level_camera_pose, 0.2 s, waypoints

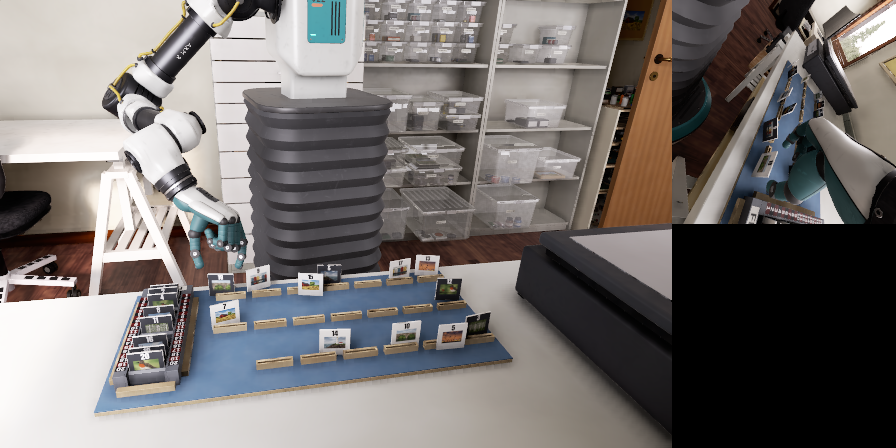R -202 381 708, 1 97 -26, 100 0 5, 35, tips 16 12 125, 15 82 126, 7 43 74, -10 40 65, -21 39 59. Base. Camera 460, 1 39 92, 100 -2 0
R450595427501597474600500505035t500500500i500500500m500500500r500500500l500500500 B500500500

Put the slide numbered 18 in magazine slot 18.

R450595427502597474600500505035t500499500i500501500
